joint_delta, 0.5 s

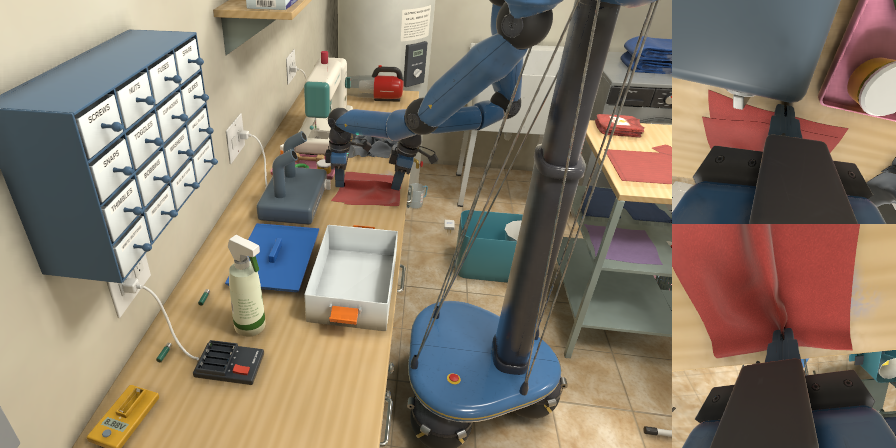R joints -30 -17 110 -5 -82 27, 341 -91 16, 21 1 -98, 6 -100 0, 4. L joints -34 34 45 0 -79 36, 528 -82 14, 0 0 -100, 5 -100 0, 2. Torso joints 830. Base. Camera 271 1453 884, 14 -82 -55, -99 -17 0

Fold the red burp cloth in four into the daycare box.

R541486628500443312496 L506399796451386627499 B500500500
